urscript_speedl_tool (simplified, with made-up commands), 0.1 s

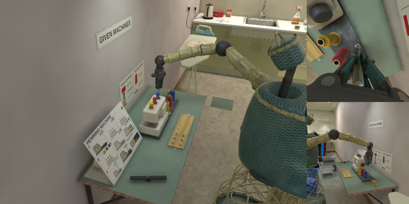R 63 990 1809, -1 100 1, -44 -1 90, 6. Base. Camera 1933, 1 54 84, 100 -2 0

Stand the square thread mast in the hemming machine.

speedl(in_tool([0.000, 0.005, -0.030, 0.00, 0.00, 0.00]), a=5)
rq_move(255)
set_base([0.000, 0.000, 0.00])
